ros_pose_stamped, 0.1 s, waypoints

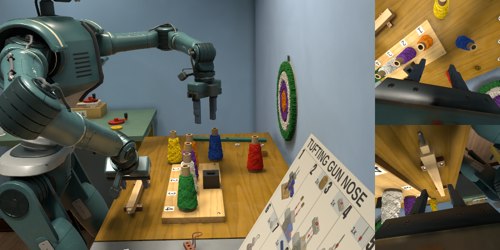R 257 -123 64, 0 67 -74, -100 0 0, 50. L 456 122 184, -1 0 -100, 71 71 -1, 58. Base. Camera 469 -1127 494, -6 97 -26, 100 5 -5
right_pose: {position: {x: 0.2573, y: -0.1232, z: 0.0642}, orientation: {x: -0.661, y: 0.659, z: 0.254, w: 0.252}}
right_gripper: {position: 0.0501}
left_pose: {position: {x: 0.4564, y: 0.1218, z: 0.1844}, orientation: {x: -0.381, y: -0.924, z: 0.002, w: 0.004}}
left_gripper: {position: 0.0575}
base: {forward: 0.0000, left: 0.0000, turn_left: 0.000}

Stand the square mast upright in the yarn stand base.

right_pose: {position: {x: 0.2573, y: -0.1233, z: 0.0347}, orientation: {x: -0.664, y: 0.657, z: 0.252, w: 0.255}}
right_gripper: {position: 0.0401}
left_pose: {position: {x: 0.4568, y: 0.1223, z: 0.1842}, orientation: {x: -0.381, y: -0.924, z: 0.002, w: 0.004}}
base: {forward: -0.0004, left: 0.0000, turn_left: 0.000}
